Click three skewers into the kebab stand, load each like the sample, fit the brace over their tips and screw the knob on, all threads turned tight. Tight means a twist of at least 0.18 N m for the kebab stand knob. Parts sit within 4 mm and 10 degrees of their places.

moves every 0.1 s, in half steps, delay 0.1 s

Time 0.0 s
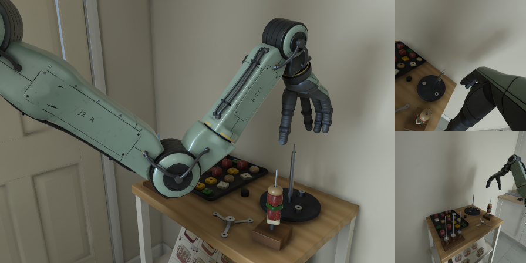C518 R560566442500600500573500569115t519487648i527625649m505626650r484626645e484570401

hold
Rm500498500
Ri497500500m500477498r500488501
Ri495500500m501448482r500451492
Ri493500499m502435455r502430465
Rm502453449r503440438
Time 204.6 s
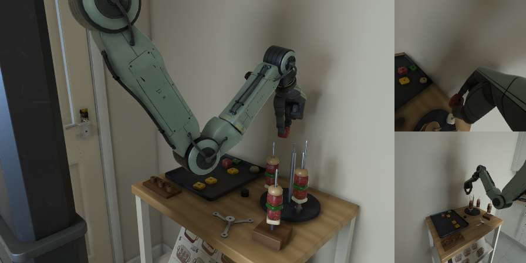C518 R574581502500600500560500580014t520534648i521580650m508554576r486552568e503576443

R566494475500496498500
R538514487500498498500
R514514493
hold
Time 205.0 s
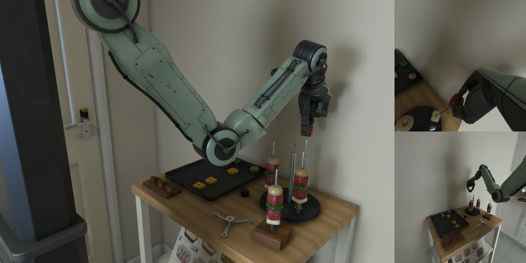C518 R587581497500600500557500582014t520534648i521580650m508554576r486552568e509573442

R498500501
hold
hold
R498508500
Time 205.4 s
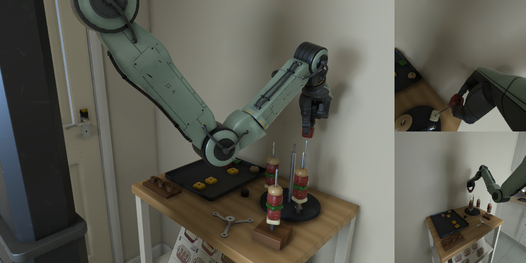C518 R587581497500600500557500582014t520534648i521580650m508554576r486552568e508573442

R496516499
R496522499500500502500
R498526500501500502500t502510498
R502532499506500508500
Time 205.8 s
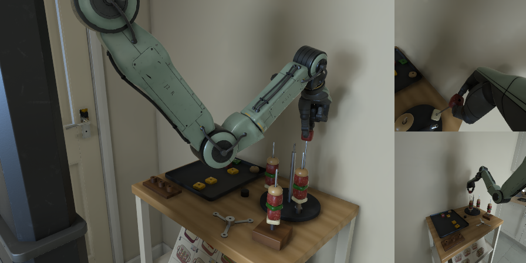C518 R586585497499600500557500582014t520534648i521580650m508554576r486552568e507574441

R503540497511500515500
R505552495516500520500
R507564496519500525500
R507570498520500528500
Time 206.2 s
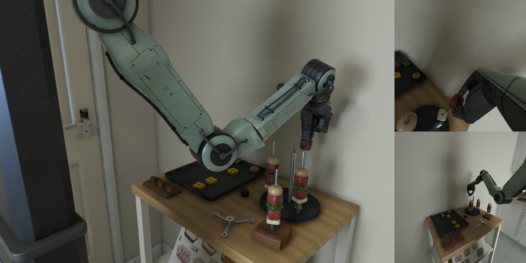C518 R586595497487599509557500582014t520534649i521580650m508554576r486552568e508575437

R505570497519500525500
R503574497513500515500
R500578500
R500570502
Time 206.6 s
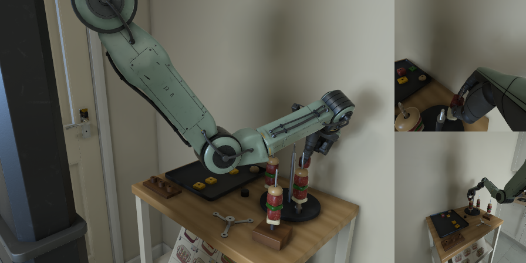C518 R587611496471594520557500582014t521534649i521580650m508554576r486552568e508575434

R500554500
R500530500
hold
hold
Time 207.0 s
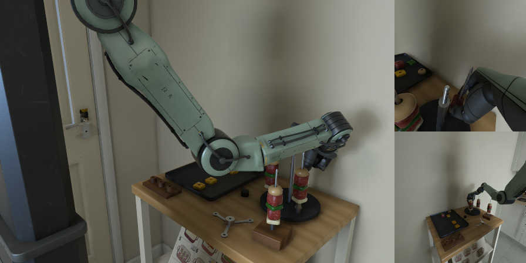C518 R587621497471594520557500582014t521533649i521580650m508554576r486552568e507575434

Rt501508498i501493498
Rt500503499i500498499
Rt500499500i500501500
hold
Rt500499500i500501500
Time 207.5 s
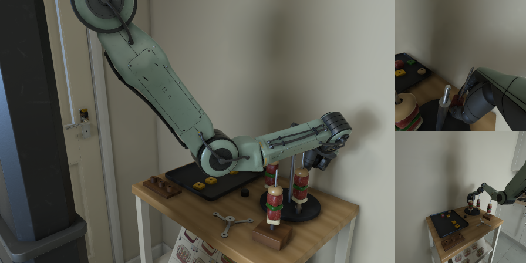C518 R587621497472594520557500582017t521532649i521581650m508554576r486552568e507576434

hold
Rt500497500i499503500
Rt500493500i499507500m500499504r500499503
Rt499492500m500499508r500499506
Rt499495500i500504500m500498509r500499506
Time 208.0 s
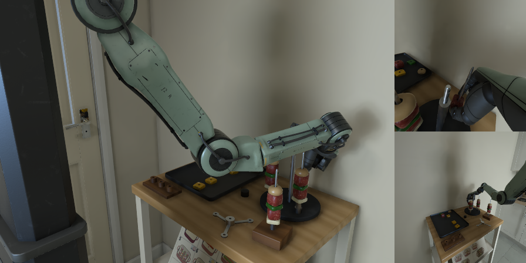C518 R587621497472594520557500582024t520527649i520586650m508553578r486551569e507576434

Rm500500507r500499506
Rm500500505r500498505
R502498499m500501504r500498505
R515486489t500501500
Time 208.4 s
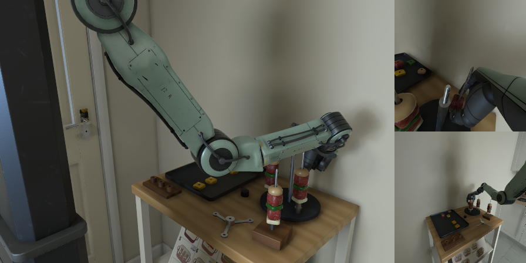C518 R587621497472594520557500582028t520523649i520588650m508552587r486549577e507575434

R530468479500502500500
R528444478498510500500r500500501
R516424483498516500500
R502406490499522498500
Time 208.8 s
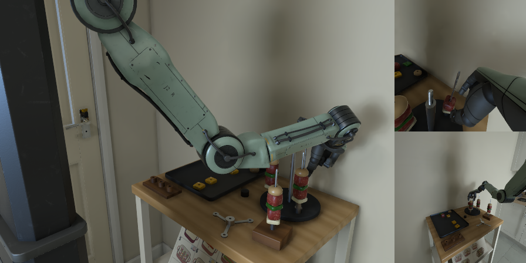C518 R592612493473594520561500579028t520524649i520589650m508553589r486548580e510574433

R494400499497526497500
R483408510497530497500
R476422521497532497500
R467444535494534499500
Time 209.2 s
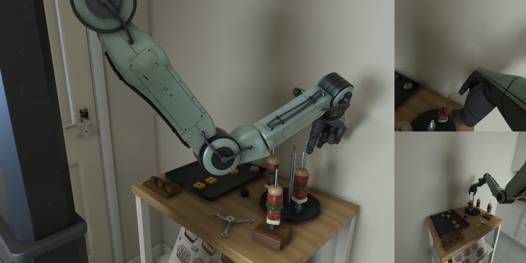C518 R590591493481595524577499564028t520524649i520589650m508553589r486548580e506576435

R459464550494534499500
R450484562493534496500
R445498571493534496500
R442512576492534498500
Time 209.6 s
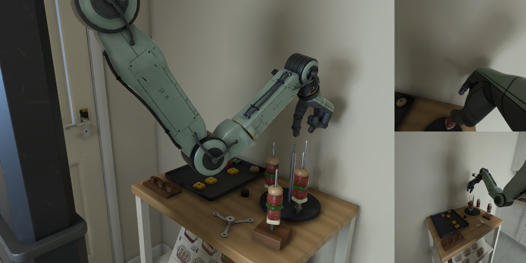C518 R581584505490597524591500541028t520524649i520589650m508553589r486548580e497579443

R442520578492532498500
R441526582492532498500
R443530583492532498500
R443532583494532499500
